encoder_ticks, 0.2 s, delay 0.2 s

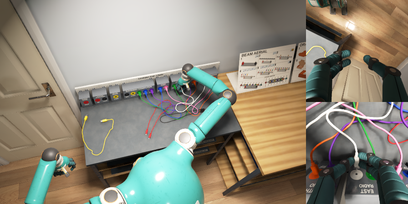R joints 107 116 -92 100 103 -77 -62, 410 -552 69, 7 -3 -100, 37 93 0, 6, tips 0 -13 145, 12 10 146, -12 10 146. L joints 98 103 -55 124 112 -95 -42, 381 329 147, 0 -1 -100, 1 100 -1, 28, tips 0 23 145, 12 -22 146, -12 -22 146. Torso joints 409. Base. Camera -154 212 1384, 39 -35 -85, -64 -77 2
3264,3368,1003,3187,3224,1175,1337,6,0,-13,145,12,10,146,-12,10,146,3158,3221,1427,3460,3326,963,1573,28,0,23,145,12,-22,146,-12,-22,146,409,0,0,2048

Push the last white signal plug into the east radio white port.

3261,3348,1005,3156,3227,1173,1321,0,0,0,140,12,-1,142,-12,0,142,3158,3221,1427,3460,3326,963,1573,28,0,23,145,12,-22,147,-12,-22,146,409,0,0,2048
